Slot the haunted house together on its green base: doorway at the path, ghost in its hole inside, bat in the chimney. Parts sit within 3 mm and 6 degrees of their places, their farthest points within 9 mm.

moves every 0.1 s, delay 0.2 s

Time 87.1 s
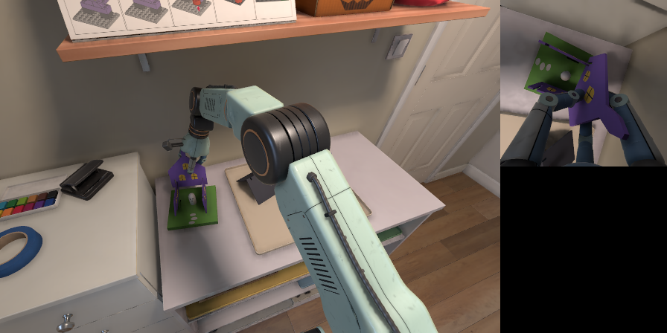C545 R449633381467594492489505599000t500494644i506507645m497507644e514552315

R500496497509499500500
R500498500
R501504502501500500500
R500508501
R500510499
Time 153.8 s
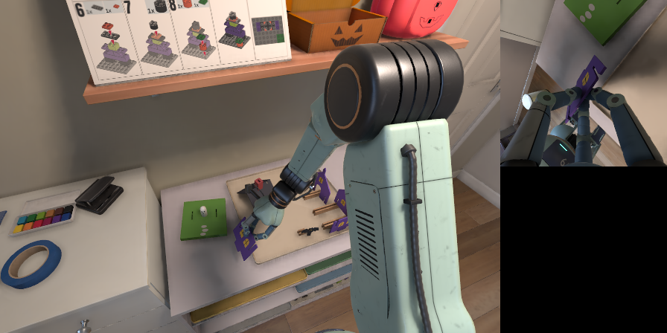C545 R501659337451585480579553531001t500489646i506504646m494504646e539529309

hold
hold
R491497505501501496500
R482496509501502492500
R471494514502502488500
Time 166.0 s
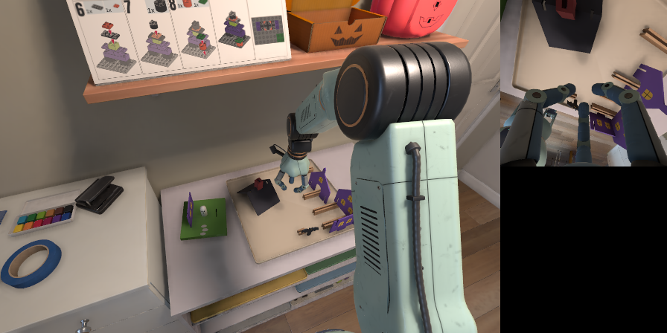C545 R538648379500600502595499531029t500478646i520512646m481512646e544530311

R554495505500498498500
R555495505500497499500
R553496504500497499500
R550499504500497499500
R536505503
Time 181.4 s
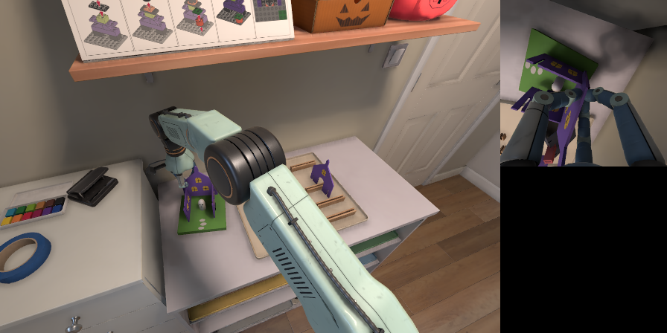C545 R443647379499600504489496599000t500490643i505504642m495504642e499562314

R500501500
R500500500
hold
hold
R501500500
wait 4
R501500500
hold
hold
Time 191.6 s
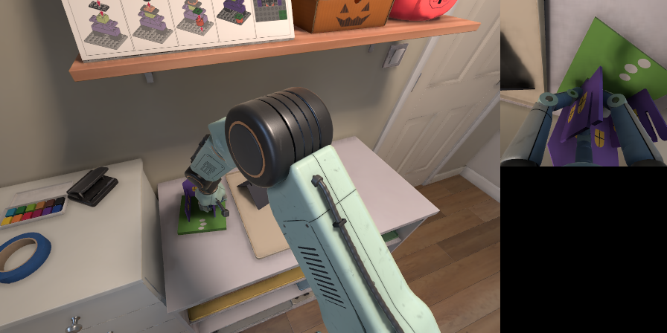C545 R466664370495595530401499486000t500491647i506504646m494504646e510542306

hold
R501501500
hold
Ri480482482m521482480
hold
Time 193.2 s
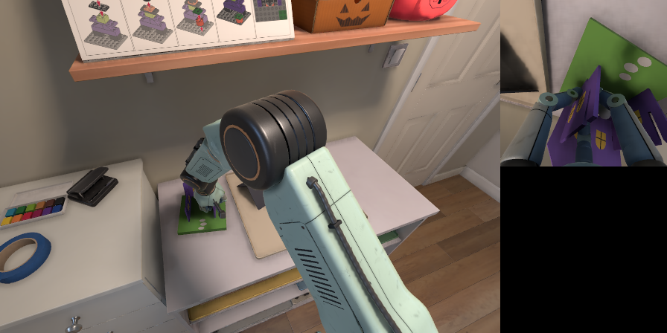C545 R467664369500595531400502492000t500491647i506504646m494504646e509543306

hold
hold
hold
R500501501499500499500i479481481m522480479
R500502501499499499500
R500503501499499499500i474484477m522479477
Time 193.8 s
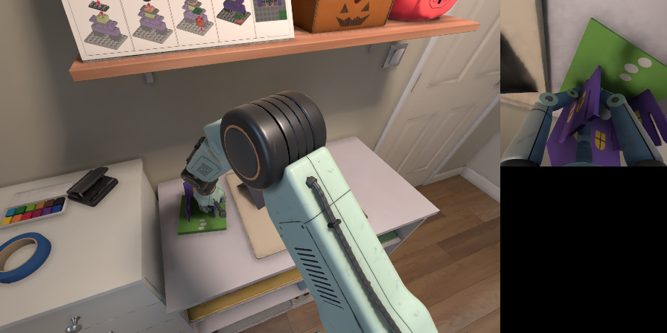C545 R467664370499595530400502491000t500490647i506504646m494504646e509543306

R500504500499499499500
R500504501499499499500t501525483m526484477
R500505501499499499500i474484478
hold
hold
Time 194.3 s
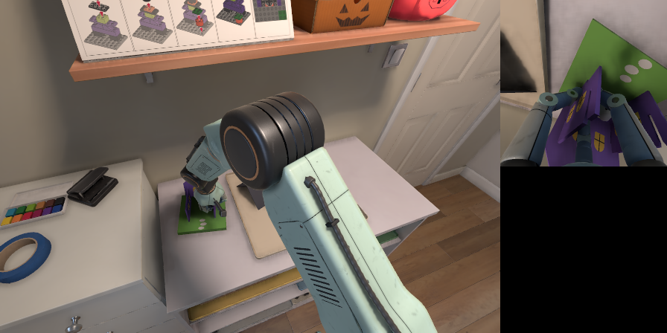C545 R467665370500596528401503489000t500491647i505505645m494505646e508544307

Rt500523485
hold
R500503501501499502500
R501502500503498505500i475484478m525484478
R501501500503498506500t500515490i483488486m517489485
R501501500502499505500t500500497i500498496m500498496
R500500500501499503500t500488500i512505501m488505500
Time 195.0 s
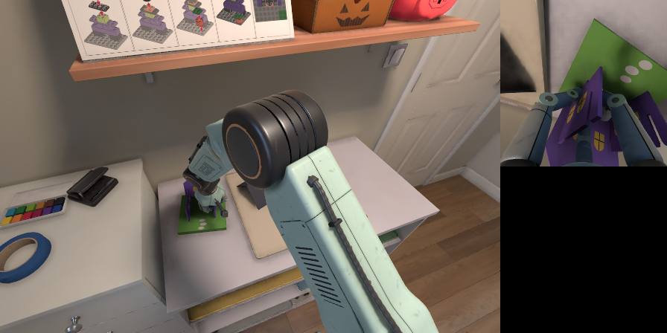C545 R467665370496595530401500488000t500491646i505505645m494505646e509542306

Rt500487501i515507502m486506501
Rt500488502i515507503m486507503
Rt500496500i507503501m494503501
R500500500i501501500m499501500
R500498500t500501500i499499500m501500500
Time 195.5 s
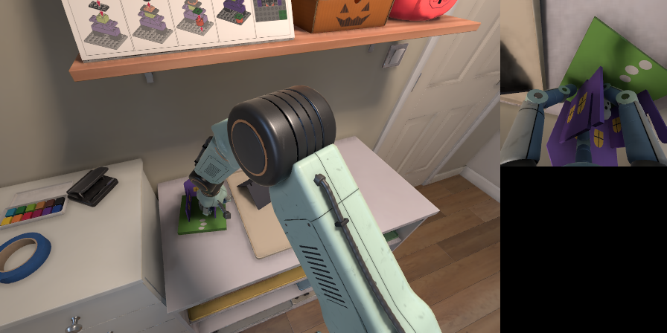C545 R467665369491594531401495486027t500478647i518511646m482510646e511541306

R501489498
R501478495
R501470493
R501468492500500500500
R500470493
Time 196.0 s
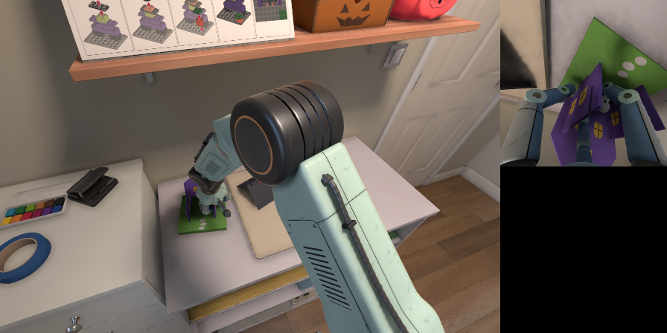C545 R467660368491594532401495486029t500477647i519511647m481511647e513538304

R499473494500502501500
R498482496498506502500
R496489498497510502500
R493494500495514503500
R492495501495517504500
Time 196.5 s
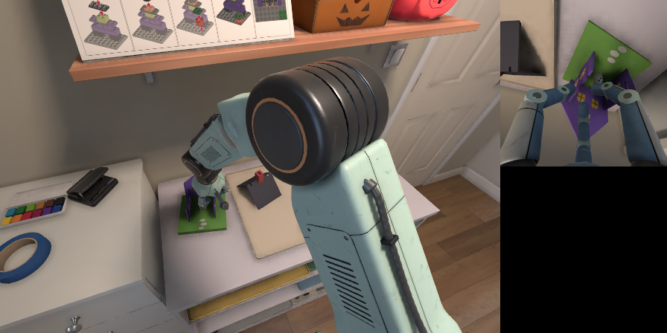C545 R467645365490594531401493490028t500478647i519511647m481511647e517530297

R492496501495518504500
R491495500495518504500
R491495501495518504500
R491495501495518504500
R492496500495518503500
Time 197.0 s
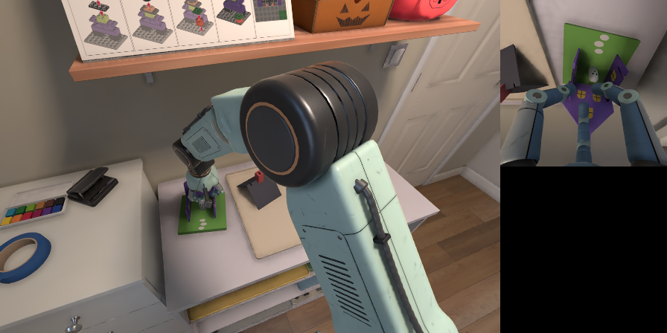C545 R463642365493597525403487521028t500478647i519511647m481511647e515531297

R492495500495518503500
R491495501495518503500
R491495501496519502500
R491496501496519502500
R492496501496519502500
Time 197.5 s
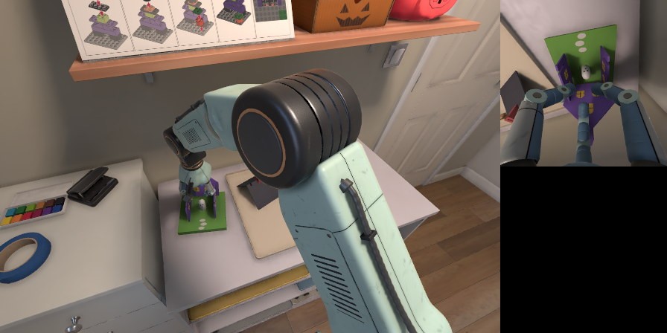C545 R459639365494598518417486554028t500478647i519511647m481511647e513534299

R492496500495518501500
R492495500495518501500
R491495501496519501500
R491495501496519501500
R492496500496519501500
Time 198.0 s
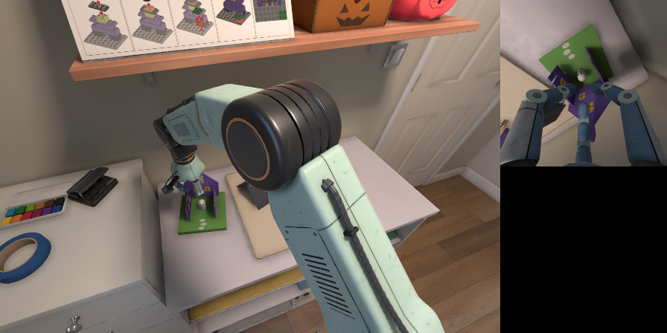C545 R454637365497599511441490580028t500478647i519511647m481511647e510538301

R492496500496519500500
R492496501496518500500
R492496502496516500500
R493496504497513500500
R493497509498509499500
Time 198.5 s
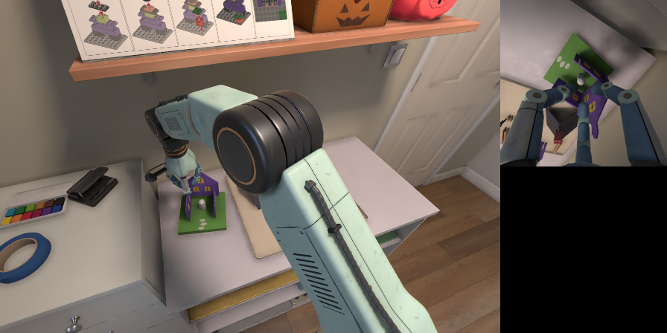C545 R450635365499600504473496596028t500478647i519511647m481511647e507542304

R493497519
R493497527500501500500
R496499528
R501502524
R506508515
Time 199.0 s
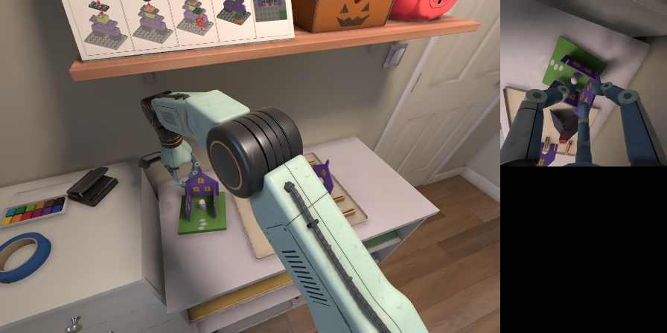C545 R446632372500600500487500599028t500478647i519511647m481511647e503551309

R509513507
R506510502
R502504500
hold
R500500500
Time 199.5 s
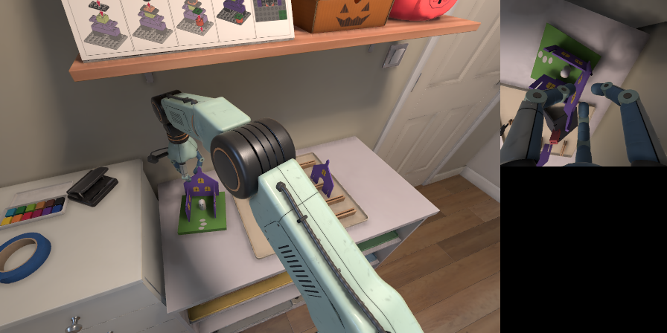C545 R448636379500600501487499599028t500478647i519511647m481511647e503558314

R500501500t500505500i495498500m504497500
R502506500
R503513500t500501500i499500500m501499500
R504515501500501500500t500505498i493496497m507496497
R504514501t500501500i499499500m501500500
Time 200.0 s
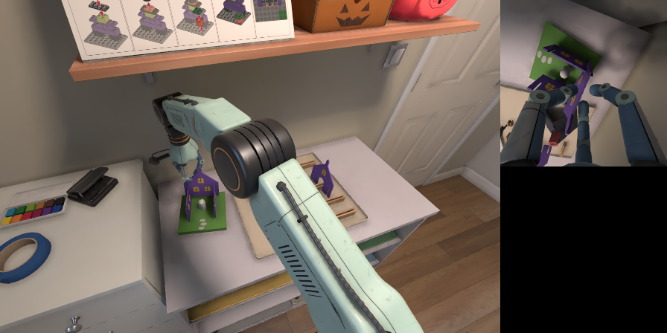C545 R448638379500600501487499599021t500482647i516509647m484509647e503557314

R502508500t500504499i495497498m505497498
Rt500507497i492495496m508496496
R500500500t500499501i502501501m499501501
Rt500501502i500500502m500500502
Rt500496502i500500502m495502502
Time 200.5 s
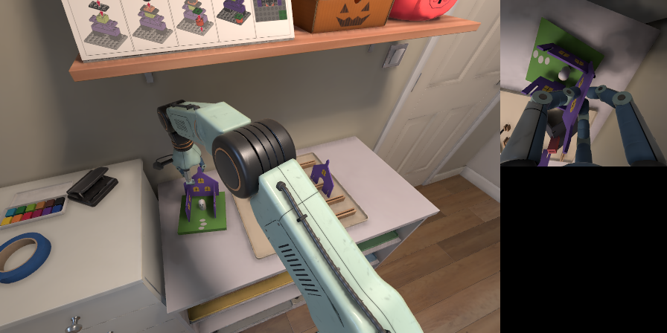C545 R449643380500600501487499599007t500488644i510506644m490506644e503558314

Ri497498501
Ri496498500
Ri495497500m499501501
Ri495497500
Ri495496499
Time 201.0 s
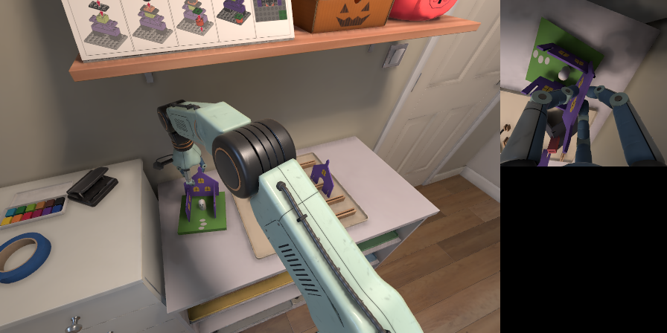C545 R449643380500600501487499599013t500483647i509506647m485508646e503558314

Rt500509497i489493493m511494495
Rt500518492i479487484m521488487
Rt500523487i473484476m527484480
Rm522488483
hold
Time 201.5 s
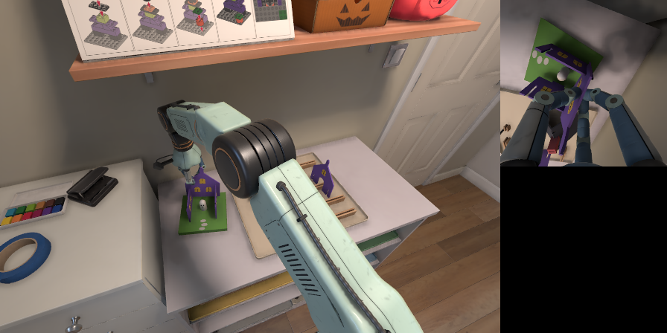C545 R450643380500600501487499599000t500489645i503503645m492504643e503558314

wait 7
R499500499500500499500
R498501499500500497500
R497502500500500497500
R497503500500500497500
R497504499501500496500
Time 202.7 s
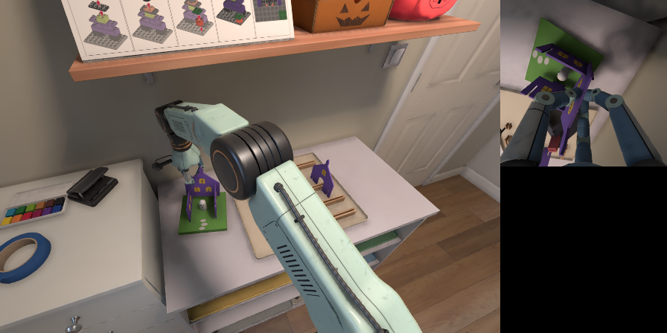C545 R449643380502600501487499599000t500489645i503503645m493504643e502559314

R497504499501500496500
hold
hold
hold
R500503500t500520488i474484477m522487483
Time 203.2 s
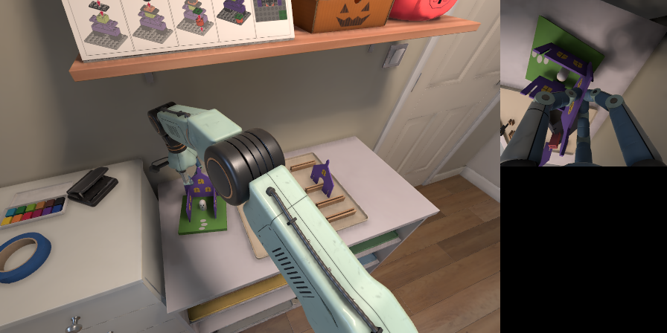C545 R448644379507600502487499599000t500489645i503503645m493504643e499563315

R499504500t500521487i473483476m523487482
R499505500m523487481
R499505500
R499506500i473483475
hold
R500503500
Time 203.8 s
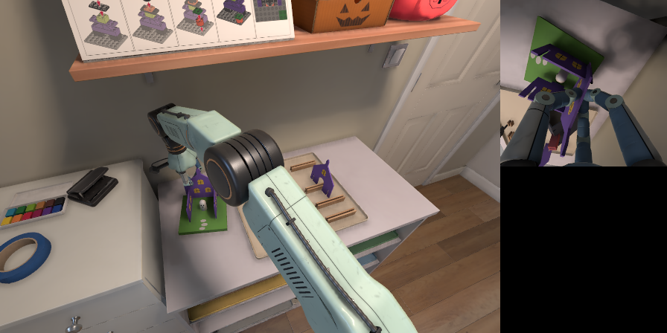C545 R448646379507600502487499599000t500490645i503503645m493504643e499564315

hold
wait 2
R501503500
R501504500
R500505500
R500505499
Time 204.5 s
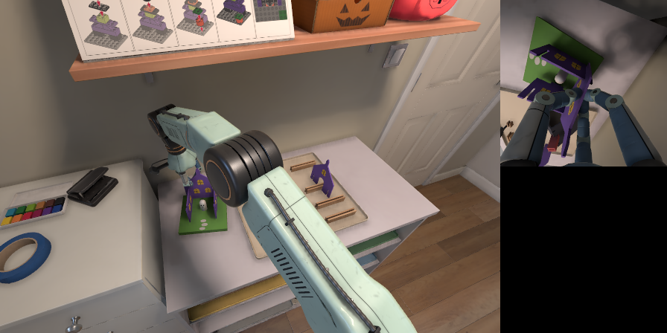C545 R447646379507600502487499599000t500490645i503503645m493504643e499564315

R500505499
R501505500
R501505500
hold
hold
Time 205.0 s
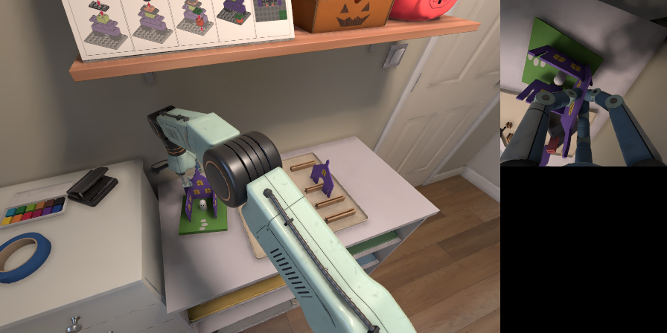C545 R447647380507600502487499599000t500490645i503503645m493504643e499565315

R501504499t500522486i472483474m524486480
R501505499i472482473
R501506499m525486479
R501506499
R501507499
R501507499
R501507499
hold
